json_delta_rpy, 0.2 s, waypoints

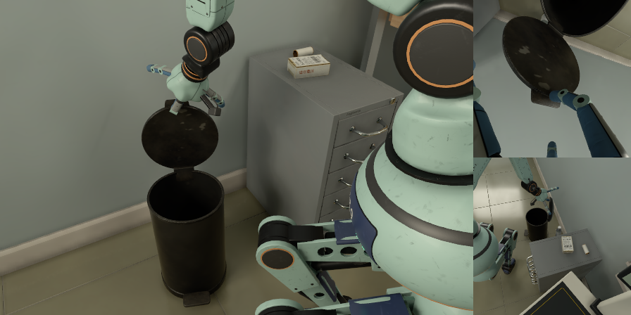R 416 -346 542, 40 -41 -82, 88 41 23, 136, tips 0 -112 126, 0 4 144, -98 56 127. Camera 226 451 1005, 4 -79 -61, -100 -5 0

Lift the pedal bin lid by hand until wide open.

{"arm": {"position": {"x": 1.4, "y": -7.6, "z": 0.9}, "rotation": {"roll": -0.5, "pitch": 0.3, "yaw": -0.3}, "grip": 1.00, "thumb": {"thumb_x": 0.0, "thumb_y": -0.8, "thumb_z": -0.5}, "index": {"index_x": -10.5, "index_y": -6.2, "index_z": -8.7}, "middle": {"middle_x": 0.4, "middle_y": 0.4, "middle_z": 0.0}}}
